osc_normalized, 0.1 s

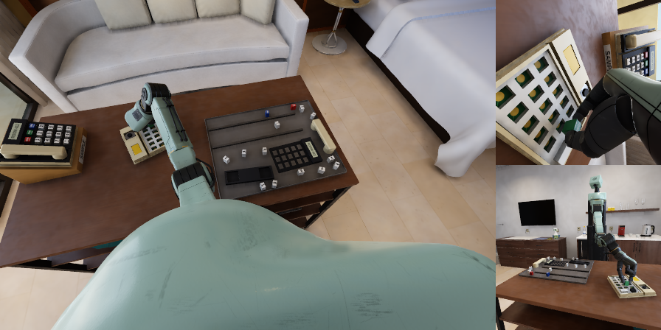R 813 172 857, 61 -6 -79, -17 97 -20, 8, tips 20 37 148, 21 72 150, 8 54 76, -13 52 68. Base. Head -20 60. Camera 92 -23 1567, 46 -17 -87, -35 -94 0

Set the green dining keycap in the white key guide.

[0.002, 0.007, -0.025, 0.000, 0.000, 0.000, 1.00, 0.000, 0.000, 0.000, 0.000, 0.000, 0.000, 0.000, 0.000, 0.000, 0.000, 0.000, 0.000, 0.000, 0.000, 0.000, 0.000, 0.000]
